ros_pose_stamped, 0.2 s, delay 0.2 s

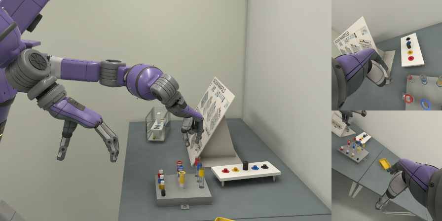R 362 -323 240, 0 0 -100, 100 0 0, 96, tips 15 -12 123, 21 106 124, 4 106 125, -13 107 122. L 648 42 129, 0 0 -100, -82 -58 0, 15, tips 15 -26 124, 15 -68 125, 7 -43 74, -10 -40 66. Base. Camera 498 -1072 537, 5 96 -26, 100 -6 -2
right_pose: {position: {x: 0.3617, y: -0.3225, z: 0.2401}, orientation: {x: 0.707, y: 0.707, z: 0.000, w: 0.000}}
right_gripper: {position: 0.0960}
right_thumb: {thumb_x: 0.0149, thumb_y: -0.0120, thumb_z: 0.1231}
right_index: {index_x: 0.0211, index_y: 0.1056, index_z: 0.1242}
right_middle: {middle_x: 0.0039, middle_y: 0.1063, middle_z: 0.1253}
right_ring: {ring_x: -0.0126, ring_y: 0.1067, ring_z: 0.1216}
left_pose: {position: {x: 0.6484, y: 0.0419, z: 0.1286}, orientation: {x: -0.888, y: 0.460, z: 0.001, w: 0.000}}
left_gripper: {position: 0.0148}
left_thumb: {thumb_x: 0.0152, thumb_y: -0.0258, thumb_z: 0.1242}
left_index: {index_x: 0.0152, index_y: -0.0680, index_z: 0.1253}
left_middle: {middle_x: 0.0067, middle_y: -0.0432, middle_z: 0.0737}
left_ring: {ring_x: -0.0101, ring_y: -0.0403, ring_z: 0.0659}
base: {forward: 0.0000, left: 0.0000, turn_left: 0.000}

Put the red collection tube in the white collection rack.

right_pose: {position: {x: 0.3617, y: -0.3227, z: 0.2400}, orientation: {x: 0.707, y: 0.707, z: 0.000, w: 0.000}}
left_pose: {position: {x: 0.6594, y: -0.0098, z: 0.0982}, orientation: {x: -0.866, y: 0.500, z: -0.003, w: 0.000}}
left_thumb: {thumb_x: 0.0154, thumb_y: -0.0258, thumb_z: 0.1242}
left_index: {index_x: 0.0151, index_y: -0.0681, index_z: 0.1253}
left_middle: {middle_x: 0.0067, middle_y: -0.0437, middle_z: 0.0744}
left_ring: {ring_x: -0.0099, ring_y: -0.0400, ring_z: 0.0659}
base: {forward: -0.0001, left: 0.0002, turn_left: 0.000}
